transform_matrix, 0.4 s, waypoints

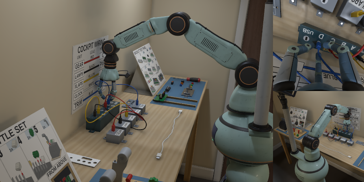R 637 -3 105, -1 0 -100, 16 99 0, 29, tips 0 -22 147, 20 11 147, -20 11 147. Base. Camera 95 1558 636, 24 -93 -29, -96 -27 7
matrix: -0.987 0.161 -0.008 0.637 0.161 0.987 0.003 -0.003 0.008 0.002 -1.000 0.105; gripper: 0.029; thumb: 0.000 -0.022 0.147; index: 0.020 0.011 0.147; middle: -0.020 0.011 0.147
base: 0.000 0.000 0.000

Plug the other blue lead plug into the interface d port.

matrix: -0.987 0.161 -0.009 0.637 0.161 0.987 0.004 -0.003 0.010 0.002 -1.000 0.109; gripper: 0.025; thumb: 0.000 -0.020 0.147; index: 0.017 0.010 0.146; middle: -0.018 0.010 0.147
base: -0.001 0.000 0.000
